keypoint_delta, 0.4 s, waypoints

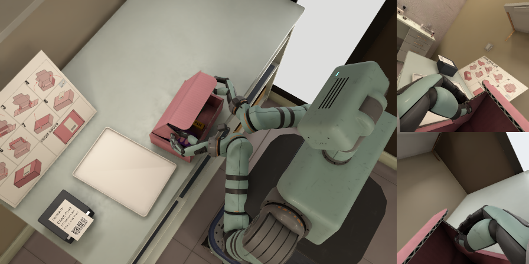R 53 1185 680, -95 16 25, 27 11 96, 0, tips 13 36 103, 17 47 104, 4 48 105. L -49 1185 498, -71 14 69, 68 -11 73, 0, tips 10 -33 104, 15 -43 105, 3 -45 106. Base. Camera 2162, 2 92 39, 100 -2 0

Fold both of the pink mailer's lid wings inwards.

R519540495497484490496484490t502514494i500490496m500494497 L513539487507487507506487508t506479491i502513494m501509495 B500500500
